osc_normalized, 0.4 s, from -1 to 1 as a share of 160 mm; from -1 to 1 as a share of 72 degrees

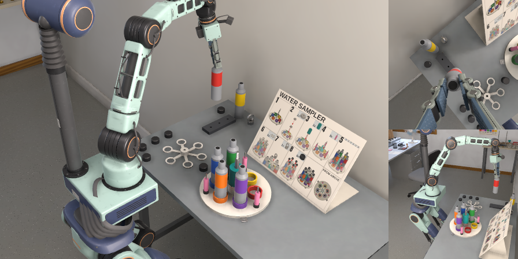R 585 152 352, 20 -9 -98, -43 -90 -1, 24. Base. Camera -561 -1100 1264, 51 62 -59, 77 -64 0

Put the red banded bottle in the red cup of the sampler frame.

[-0.209, -0.539, 0.146, -0.003, 0.001, 0.009, 1.00, 0.000, 0.000, 0.000]
